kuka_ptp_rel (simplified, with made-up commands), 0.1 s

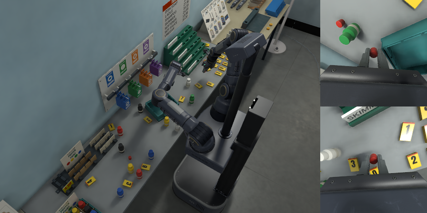R joints 39 19 -7 112 -3 25 -26, 362 -475 92, 25 -1 -97, -32 -95 -7, 19. L joints -13 89 67 65 81 -88 114, 523 -161 95, 27 5 -96, -58 81 -12, 19. Torso joints 511. Base. Camera -203 1014 1533, 35 -53 -77, -83 -56 0

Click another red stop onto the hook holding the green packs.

R: PTP_REL {A1 0.76, A2 -0.57, A3 3.03, A4 1.10, A5 2.62, A6 -3.34, A7 -1.33}
R: GRIP(0.0)
L: PTP_REL {A1 1.17, A2 -2.34, A3 -0.96, A4 5.01, A5 -2.01, A6 -0.22, A7 2.23}
L: GRIP(0.0)
